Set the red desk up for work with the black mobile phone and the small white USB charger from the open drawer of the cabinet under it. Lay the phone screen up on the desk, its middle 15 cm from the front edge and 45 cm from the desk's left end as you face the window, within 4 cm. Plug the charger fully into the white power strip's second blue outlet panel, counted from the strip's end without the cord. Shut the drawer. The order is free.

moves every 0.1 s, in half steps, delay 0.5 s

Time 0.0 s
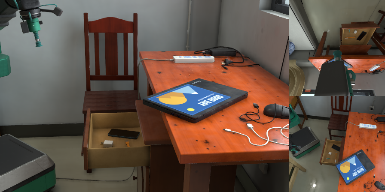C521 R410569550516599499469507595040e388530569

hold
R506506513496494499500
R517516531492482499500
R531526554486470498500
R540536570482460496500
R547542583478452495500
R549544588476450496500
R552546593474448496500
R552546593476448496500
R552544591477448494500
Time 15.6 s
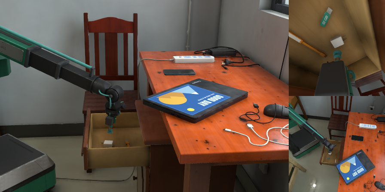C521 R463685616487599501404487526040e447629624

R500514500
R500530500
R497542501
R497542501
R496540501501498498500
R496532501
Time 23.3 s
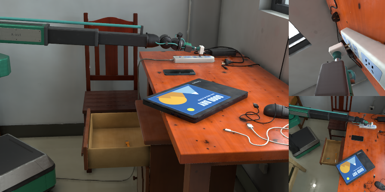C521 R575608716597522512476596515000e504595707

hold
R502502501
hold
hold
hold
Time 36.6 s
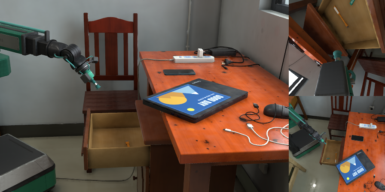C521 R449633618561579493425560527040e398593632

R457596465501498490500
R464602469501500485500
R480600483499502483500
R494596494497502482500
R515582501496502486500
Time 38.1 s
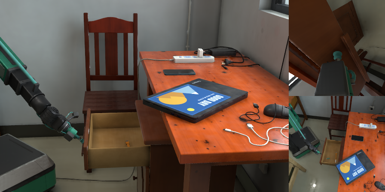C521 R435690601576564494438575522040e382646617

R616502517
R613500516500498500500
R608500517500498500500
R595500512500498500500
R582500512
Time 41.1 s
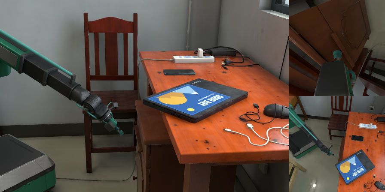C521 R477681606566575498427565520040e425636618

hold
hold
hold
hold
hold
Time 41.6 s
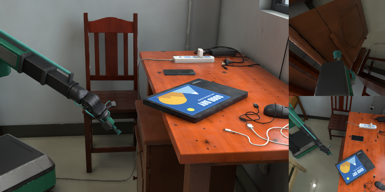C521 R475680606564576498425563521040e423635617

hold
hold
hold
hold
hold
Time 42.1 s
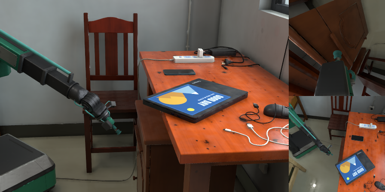C521 R475680606564576498425563521040e423634617

done
